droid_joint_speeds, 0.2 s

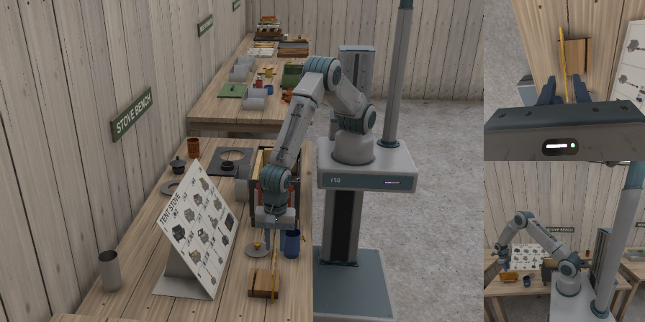R joints 28 48 2 89 -2 44 -25, 571 -260 816, -1 0 -100, 0 -100 0, 29. Torso joints 487. Base. Camera 1687 -197 1625, -89 -12 -43, -13 99 -2

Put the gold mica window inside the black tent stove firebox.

[0.00, 0.01, 0.00, -0.01, 0.00, -0.01, 0.00, 0.73, 0.000, 0.000, 0.000, 0.00]
